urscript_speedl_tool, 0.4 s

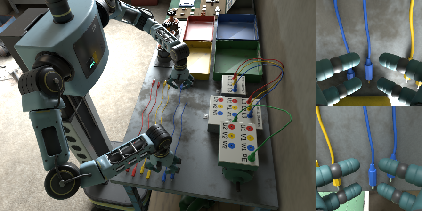R -58 868 434, 0 100 0, 98 0 -21, 20, tips 19 -18 109, 19 18 109, -19 18 109, -19 -18 109. L 36 869 881, 0 100 0, -97 0 23, 21, tips 19 18 109, 19 -18 109, -19 -18 109, -19 18 109. Base. Camera 894, -7 75 66, 100 9 0

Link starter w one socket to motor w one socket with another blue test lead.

speedl(in_tool([-0.003, 0.007, 0.062, 0.00, 0.00, -0.08]), a=5) # right
rq_move(210) # right
set_thumb([0.000, 0.000, 0.000]) # right
set_index([0.000, 0.000, 0.000]) # right
set_middle([0.000, 0.000, 0.000]) # right
set_ring([0.000, 0.000, 0.000]) # right
speedl(in_tool([0.003, -0.003, 0.060, 0.00, 0.00, -0.09]), a=5) # left
rq_move(207) # left
set_thumb([0.000, 0.000, 0.000]) # left
set_index([0.000, 0.000, 0.000]) # left
set_middle([0.000, 0.000, 0.000]) # left
set_ring([0.000, 0.000, 0.000]) # left
set_base([0.000, 0.000, 0.000])
